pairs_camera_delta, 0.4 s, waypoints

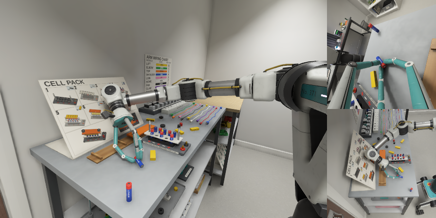R -93 172 515, 44 80 -40, -43 58 69, 11, tips 0 -10 198, 13 6 199, -11 5 199. Base. Camera 325, 5 -96 -27

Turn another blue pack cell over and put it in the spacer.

position x=-1 y=+0 z=+0 rotation rx=+0.1 ry=+0.0 rz=+0.0 grip=-2 thumb thumb_x=+0 thumb_y=+1 thumb_z=+0 index index_x=-1 index_y=+0 index_z=+0 middle middle_x=+1 middle_y=+0 middle_z=+0 | base forward=+0 left=+0 turn_left=+0.0
